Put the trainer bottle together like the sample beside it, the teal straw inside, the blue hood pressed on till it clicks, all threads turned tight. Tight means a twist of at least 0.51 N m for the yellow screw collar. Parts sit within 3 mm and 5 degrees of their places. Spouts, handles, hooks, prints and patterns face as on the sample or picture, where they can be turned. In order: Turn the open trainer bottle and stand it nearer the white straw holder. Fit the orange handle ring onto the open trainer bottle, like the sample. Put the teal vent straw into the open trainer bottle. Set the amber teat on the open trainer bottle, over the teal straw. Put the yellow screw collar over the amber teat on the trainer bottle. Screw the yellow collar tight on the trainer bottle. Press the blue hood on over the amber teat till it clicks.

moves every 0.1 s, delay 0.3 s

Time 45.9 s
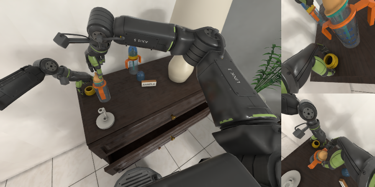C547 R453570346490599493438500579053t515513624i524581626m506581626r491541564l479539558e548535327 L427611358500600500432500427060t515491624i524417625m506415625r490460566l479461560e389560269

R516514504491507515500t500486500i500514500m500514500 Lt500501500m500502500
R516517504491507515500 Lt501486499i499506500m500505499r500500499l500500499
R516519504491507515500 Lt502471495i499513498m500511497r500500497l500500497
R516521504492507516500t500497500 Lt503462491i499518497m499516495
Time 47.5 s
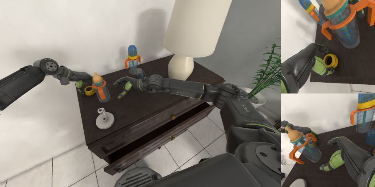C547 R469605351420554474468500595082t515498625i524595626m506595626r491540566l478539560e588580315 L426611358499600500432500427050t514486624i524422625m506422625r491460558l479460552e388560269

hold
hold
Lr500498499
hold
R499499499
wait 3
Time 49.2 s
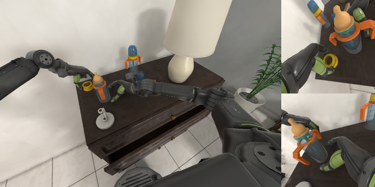C547 R459609347421555473468500595082t515498625i524595626m506595626r491540566l478539560e579586317 L428599357499600500440500420049t515486624i524421625m506421625r490457556l478458551e387554268

R494499497t500504500i500496500m500496500 L516464492500481499500
R497499498t500504500i500496500m500496500 L517466491500481499500
Rt500504500i500496500m500495500 L518467490500481500500
Rt500504500i500496500m500495500 L517468490500481500500
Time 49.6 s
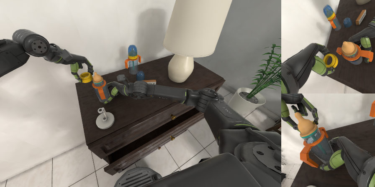C547 R451609345420554473468500595076t515501625i524592626m506592626r491540566l478539560e572588318 L433581354499600500464500407049t515486624i524421625m506421625r490457556l478458551e386541265

Rt500504500i500496500m500495500 L517470490500481500500
R501499499t500504500i500496500m500495500 L517473491500481501500e518474507
Rt500504500i500496500m500495500 L516476491499481502500e520474507
Rt500504500i500496500m500499500 L515480491499481502500e522477508
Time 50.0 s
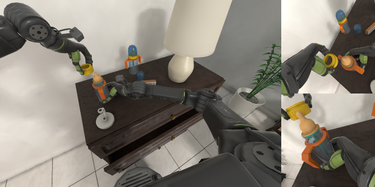C547 R450609345420554473468501595066t515506625i524587626m506587626r491540566l478539560e571589318 L440567350500600501493501400049t515486624i524421625m506421625r490457556l478458551e390531266

Rt500499500i500495500 L515485492499482502500
Ri500495500 L513493493499482503500
Rt500499500i500500499 L510503495499483504500
Rt501517499i499493499m500492498r499501498l501500499 L506515497499487503500
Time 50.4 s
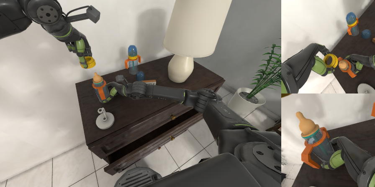C547 R450609345420554473468501595058t515509625i524582626m506583626r491540566l478539560e571589318 L447557347497600500522500402049t515486624i524421625m506421625r490457556l478458551e398520269

Rt502533494i499486498m500484496r500500497l501500497 L503522498499492501500
Rt503543488i498479496m499479494r500500497 L501517498499496500500
Ri498479496r500500497l501500497 L500508498
Rt503543487i498476495m499476493r500500497l501500497
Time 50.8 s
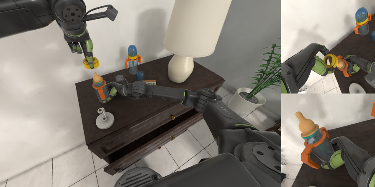C547 R450609345420554473469501595056t515510625i524580625m506582626r490540566l479539560e571589318 L451558345493600497545501411049t515486624i524421625m506421625r490457556l478458551e406517273

Rt503542487r500500497 L500500499
Rr500500497l500500498
hold
Rr500501497l500500498
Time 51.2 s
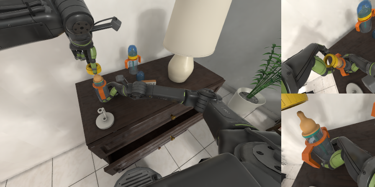C547 R450609345420554473469501595052t515513625i524579625m506582625r490540562l479539556e571589318 L451563344493600496548500412049t515486624i524421625m506421625r490457556l478458551e407518275

hold
hold
Rr499501499l500501499 L500505498
L500512498
L500517499
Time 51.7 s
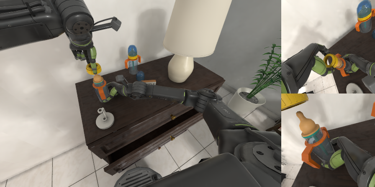C547 R450609345420554473469501595052t515512624i524578625m506581625r491540558l479539553e571589318 L451564345493600496548500412049t515486624i524421625m506421625r490457556l478458551e407519275

Rr500501499l500501499 L500519499e499506503
L500517499
L500512499
L500508499
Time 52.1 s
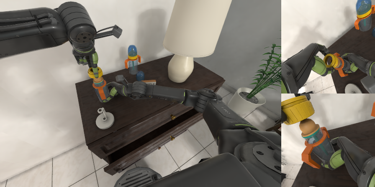C547 R450609345420554473468501595052t515512624i524578625m506581625r490541557l479540552e571589318 L451570345493600496548500412049t515486624i524421625m506421625r490457556l478458551e406521276

L500505499501499499500
L499505498502495498500
L499505498502490497500
L499505498502485496500
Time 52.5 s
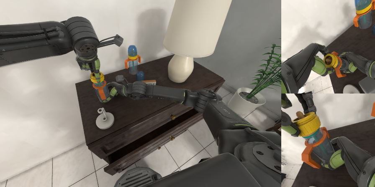C547 R450609345420554473468501595052t515512624i524578625m506581625r490542556l478541551e571589318 L452575345493600496548500412049t515486624i524421625m506421625r490457556l478458551e405523276

L499504498502483496500
L499504498502482497500
L500504498501482499500
L500503499500486500500
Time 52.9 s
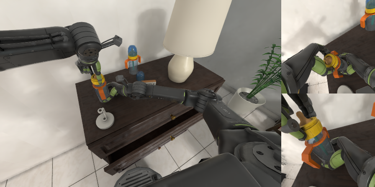C547 R450609345420554473468501595052t515512624i524578625m506581625r490542556l478541551e571589318 L451578344499600499563500422049t515486624i524421625m506421625r490457556l478458551e406525278

L500502499500490500500e510499505
L500501499500494500500
hold
hold
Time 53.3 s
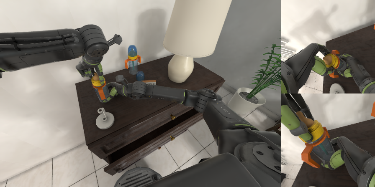C547 R450609345420554473468501595052t515512624i524578625m506581625r490542556l478541551e571589318 L451580344501600500579499439049t515486624i524421625m506421625r490457556l478458551e410526280

L499500499500507500500
L499500499500516500500t507457486i497524494m500521494
L499500499500530500500
L499500499500543500500e467507480
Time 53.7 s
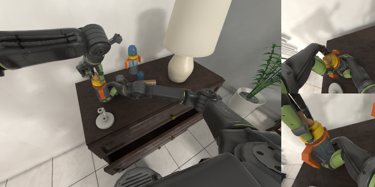C547 R450609345421554473468501595052t515512624i524578625m506581625r490542556l478541551e571589318 L451580344500600500581500441049t514486624i524421625m506421625r490457556l478458551e411525281

L499500499500550500500
L500500499500553500500t501457486m500519494
L500500499501551500500e472519481
L500500499501548500500
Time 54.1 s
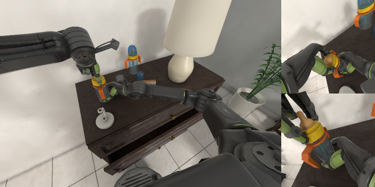C547 R450609345420554473469501595052t515512624i524578625m506581625r490542556l478541551e571589318 L451580344500600499542499409050t519486625i523421625m506422625r490457556l478458551e402526276

L500500499500546500500
L500500499500545500500
L500500499500544500500t500457486
Rm500477494r500501499l500501500 L500500499500546500500e510535518
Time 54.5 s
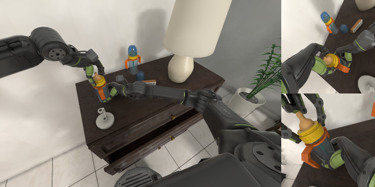C547 R450609345420554473469501595052t515512624i524578625m506581625r490542556l478541551e571589318 L451580345499600499469499405050t518486625i523421625m507422625r490457556l478458551e390534268

L501500499500548500500
L500500499500549500500
L500500499500545501500
L501500499500532501500
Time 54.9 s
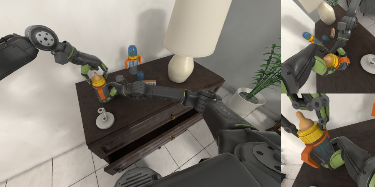C547 R450609345420554473469501595052t515512624i524578625m506581625r490542556l478542551e571589318 L451580345499600500416499446050t517486625i523421625m507422625r490457556l478458551e390545271

L500500499500518500500t500468492i498517497m500514496
Lt500491499i499505499m500504499
L499500499501501500500t500501500i500499500m500499500
Lt500503500i500497500m500497500
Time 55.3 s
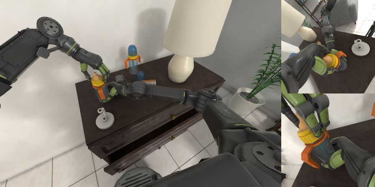C547 R450609345420554473469501595052t516512624i524578625m506581625r490543555l478542551e571589318 L451580345500600500400500500050t516486624i523421625m507422625r490457556l478458551e400550280

L500500499500499501500t500506500i500495500m500495500
L500500499500493501500t499509499i500490500m500491500r500501502l500501501
L500499499500484500500t499505500i500491500m500492500r500502506l501502505
L499498498500468500500t499501500i500498500m500498500r500502505l500502504
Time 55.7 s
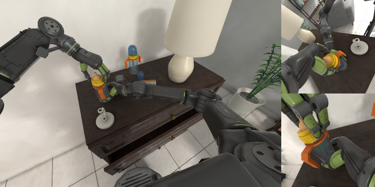C547 R450609345421554473469501595052t515512624i524578625m506581625r490543555l478542551e571589318 L451580345500600500400500503056t517489624i523418625m507419625r490457556l478458551e402550281

L499498498501456500500t499498500i500503500m500502500r500503504l500500504e471494475
L500497498501454500500i500504500r500502503l500501504
L501497498500454499500t500498500r500501503l501501504
L501499499500454499500
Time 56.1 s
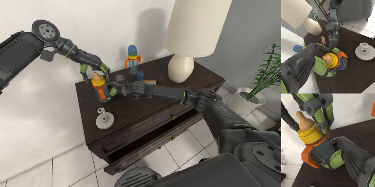C547 R450609345420554473469501595052t515512624i524578625m506581625r490543555l478542551e571589318 L451581345499600500405499468069t516495624i523411625m507412625r490459561l478460555e396551276

L501499499500454499500
L501499499500453499500r500499501e505492504
L501499499500451500500r500499501
L502499499500450500500r500499501
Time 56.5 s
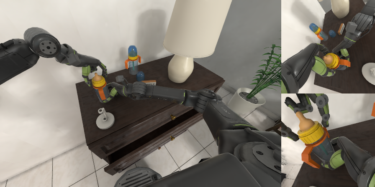C547 R450610345420554473468501595052t515512624i524578625m506581625r490543555l478542551e571589318 L451581345499600500448500414064t515493624i523413625m507413625r490461564l479461559e388545268

L501498499501449500500
L501499499500448500500e534481524
L501500499500449500500
L501499498500458500500t500494500i500505500m500505500e533490520
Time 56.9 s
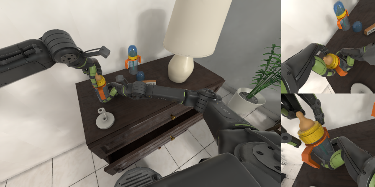C547 R450609345421554473468501595052t515512624i524578625m506581625r490543555l478542551e571589318 L451580344500600500520500402064t515493624i523413625m507413625r490460565l479461559e393540272

L501499498499473500500e524489512
L500499499499486500500i500505500m500505500e515488505
Lt500501500i500505500m500505500
L499499498500499500500i500505500m500505500
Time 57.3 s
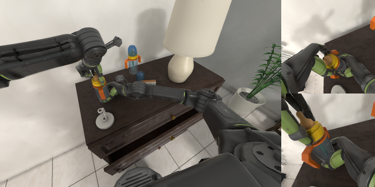C547 R450609345420554473469501595052t515512624i524578625m506581625r490543555l478542551e571589318 L451580344500600501577501436059t515490624i523416625m507416625r490460566l479461559e406534281

Li500505500m500505500
L500499499500503500500i500499500m500505500
L501499499500509500500m500505500
L500499499500520500500t501492500i500504500m500503499
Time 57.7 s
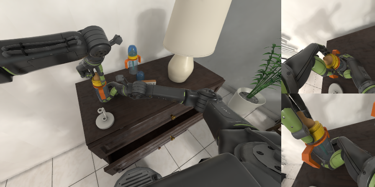C547 R450609345421554473468501595052t515512624i524578625m506581625r490543555l478542551e571589318 L451580344500600501581501442054t514491624i523421625m506422625r490460566l479461559e410531283

L499500499500536500500t501474497i499513499m500510497r500500498l500499498
L499500499500547500500t501460491i499520496m499517494r500500497l501500497
L499500498500551500500t502456488i498522495m499520493l501500497
L499499499500551500500t502456487i498524494m499522492r500500497l501500497
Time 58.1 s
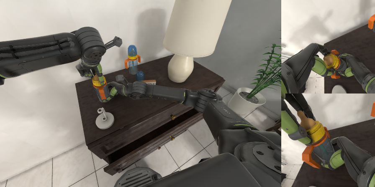C547 R450609345420554473469500595052t515512624i524578625m506581625r490543555l478542551e571589318 L451580345500600500566500425052t516490624i524422625m506425626r490460566l479461559e406531281

L500499499500549501500r500500497
L500499499500548500500m500522492l500500498
L500499499500546500500r500500497l500500498
L500499499500544500500
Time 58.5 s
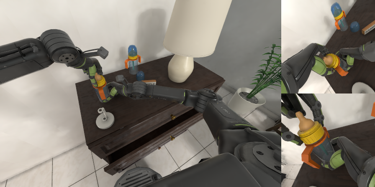C547 R450609345420554473469500595052t515512624i524578625m507581625r490543555l478542551e572589318 L451581345500600500496500400049t515488624i524422626m505425625r491460562l479461556e392538271

L501499499500545500500r499499497l500499498
L501499499500546500500
L500499499500547501500
L500499499501548501500r500499499l500499499
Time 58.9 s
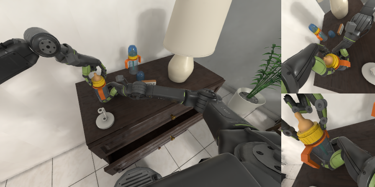C547 R450609345420554473469500595052t515512624i524578625m507581625r490543555l478542551e571589318 L451581345500600500433500426049t515488625i524423625m506425625r491460558l479461553e388545268

L501499499501540500500
L501499499500525500500
Rt504543487i497477494m499478494 L500499498500513501500r500498499l500499499
hold
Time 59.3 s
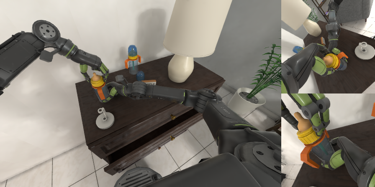C547 R450609345420554473469500595052t515512624i524578625m507581625r490543555l478542551e571589318 L451581345500600500401501486049t515488625i524423625m506425625r490459557l478459552e396551277

hold
hold
hold
L500499499t501477496i498512498m500512497
